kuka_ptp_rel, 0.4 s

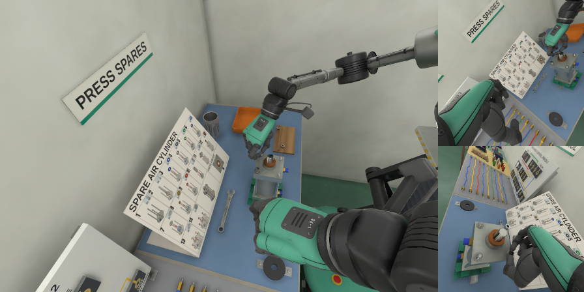R joints 53 26 -56 90 61 -66 -7, 513 5 184, -1 1 -100, 54 84 0, 2, tips 18 34 106, 19 59 107, 7 43 68, -9 40 61, -21 40 55. L joints 46 87 -30 117 91 -67 6, 439 322 362, 1 0 -100, -91 42 -1, 32, tips 16 -15 108, 16 -79 108, 6 -43 74, -10 -40 66, -21 -39 59. Torso joints 359. Base. Camera 475 452 729, 25 -63 -74, -96 -26 -10

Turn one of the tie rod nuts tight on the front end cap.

R: PTP_REL {A1 -2.39, A2 -3.68, A3 -2.53, A4 7.42, A5 -29.65, A6 -13.52, A7 48.38}
R: GRIP(0.0)
R: SET_middle({middle_x 0.0, middle_y 0.6, middle_z -3.8})
R: SET_ring({ring_x 0.2, ring_y 0.3, ring_z -2.6})
R: SET_little({little_x -0.5, little_y 0.5, little_z -2.2})
